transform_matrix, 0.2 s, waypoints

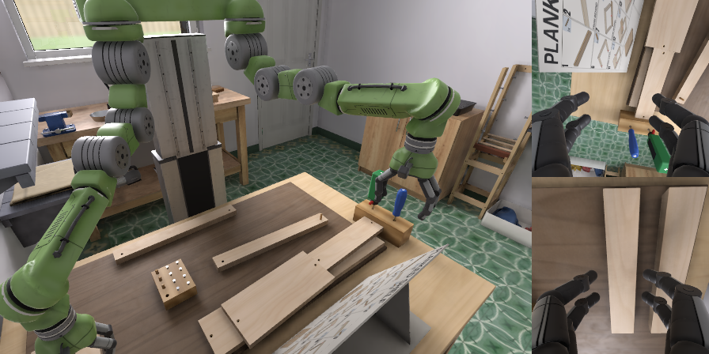R 503 -489 62, 0 1 -100, 1 -100 -1, 64, tips 18 -40 147, 18 40 147, -18 40 147, -18 -40 147. L 707 253 289, 0 0 -100, -98 -21 0, 89, tips 18 52 147, 18 -52 147, -18 -52 147, -18 52 147. Base. Camera 963 -342 700, -70 49 -52, 58 82 -1
right matrix: 1.000 0.006 -0.005 0.503 0.006 -1.000 0.006 -0.489 -0.005 -0.006 -1.000 0.062; gripper: 0.064; thumb: 0.018 -0.040 0.147; index: 0.018 0.040 0.147; middle: -0.018 0.040 0.147; ring: -0.018 -0.040 0.147
left matrix: 0.205 -0.979 0.004 0.707 -0.979 -0.205 0.004 0.253 -0.003 -0.005 -1.000 0.289; gripper: 0.089; thumb: 0.018 0.052 0.147; index: 0.018 -0.052 0.147; middle: -0.018 -0.052 0.147; ring: -0.018 0.052 0.147
base: 0.000 0.000 0.000

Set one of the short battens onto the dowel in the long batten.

right matrix: 1.000 0.003 -0.001 0.503 0.003 -1.000 0.001 -0.492 -0.001 -0.001 -1.000 0.062; gripper: 0.063; thumb: 0.018 -0.039 0.147
left matrix: 0.194 -0.981 0.006 0.706 -0.981 -0.194 0.002 0.254 0.000 -0.007 -1.000 0.289; thumb: 0.018 0.053 0.147; ring: -0.018 0.053 0.147
